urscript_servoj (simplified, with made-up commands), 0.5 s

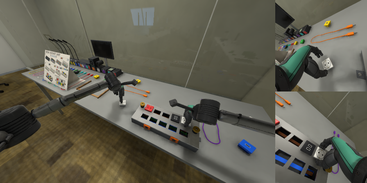R joints 80 64 -84 129 39 -86 91, 468 -210 862, 1 1 -100, 92 -39 0, 40, tips 15 20 124, 24 75 125, 6 75 125, -10 42 56, -22 42 51. L joints 74 41 -69 96 39 -78 63, 612 164 870, 0 0 -100, -98 -19 0, 55, tips 15 -12 124, 24 -82 126, 6 -82 125, -10 -40 66, -22 -39 60. Torso joints 218. Base. Head 5 29. Camera 160 9 1280, 79 8 -61, 9 -100 -1
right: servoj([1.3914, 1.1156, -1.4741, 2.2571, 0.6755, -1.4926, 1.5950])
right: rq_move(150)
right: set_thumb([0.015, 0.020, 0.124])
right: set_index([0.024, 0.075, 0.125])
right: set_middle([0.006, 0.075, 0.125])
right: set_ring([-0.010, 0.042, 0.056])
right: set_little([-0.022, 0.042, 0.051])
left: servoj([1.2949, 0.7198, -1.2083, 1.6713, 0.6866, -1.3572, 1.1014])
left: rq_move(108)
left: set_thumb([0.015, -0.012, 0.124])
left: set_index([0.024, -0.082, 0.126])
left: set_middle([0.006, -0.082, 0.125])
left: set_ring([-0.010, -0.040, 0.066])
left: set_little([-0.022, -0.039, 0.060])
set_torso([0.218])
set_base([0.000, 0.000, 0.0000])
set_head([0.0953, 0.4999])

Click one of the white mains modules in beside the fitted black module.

right: servoj([1.3889, 1.1149, -1.4756, 2.2561, 0.6715, -1.4912, 1.5970])
right: rq_move(144)
right: set_thumb([0.015, 0.019, 0.124])
right: set_index([0.024, 0.077, 0.125])
right: set_middle([0.006, 0.077, 0.125])
left: servoj([1.2670, 0.7144, -1.2548, 1.6430, 0.6518, -1.2945, 1.1328])
left: rq_move(107)
left: set_index([0.023, -0.083, 0.125])
left: set_middle([0.006, -0.082, 0.126])
left: set_little([-0.021, -0.039, 0.060])
set_base([0.000, 0.000, -0.0001])
